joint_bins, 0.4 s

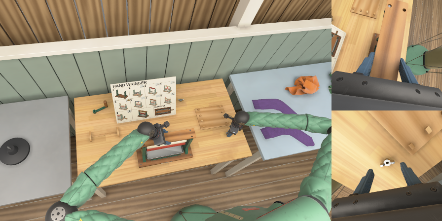R joints 84 59 -108 120 -104 72 12, 627 -283 60, 0 0 -100, 78 -63 0, 66. L joints 89 65 -96 124 -70 55 -44, 623 190 244, -4 -60 -80, -100 6 0, 57. Torso joints 684. Base. Camera 222 437 1462, 42 -21 -89, -27 -96 10

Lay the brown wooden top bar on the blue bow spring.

128 128 128 128 128 128 128 152 125 128 127 127 126 126 127 96 128 128 128 128
